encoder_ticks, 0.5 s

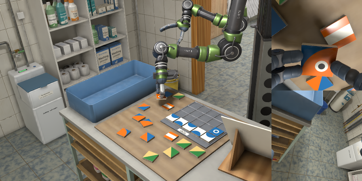R joints 17 -17 129 44 -111 0, 446 -162 195, 73 46 -50, 68 -45 57, 126, tips 0 -75 146, 12 74 147, -12 74 147. L joints 9 1 101 -41 -96 -93, 465 360 59, 8 3 -100, -20 98 2, 36, tips 0 27 129, 12 -26 131, -12 -26 131. Torso joints 784. Base. Camera 306 1659 815, 19 -86 -48, -98 -16 -10
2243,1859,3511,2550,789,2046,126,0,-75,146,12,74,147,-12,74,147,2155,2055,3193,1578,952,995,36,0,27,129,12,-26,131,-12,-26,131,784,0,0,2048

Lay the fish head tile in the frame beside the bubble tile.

2243,1860,3510,2549,790,2046,126,0,-75,146,12,74,147,-12,74,147,2275,1962,3297,1741,810,1650,21,0,19,126,12,-20,129,-12,-20,128,784,0,0,2048
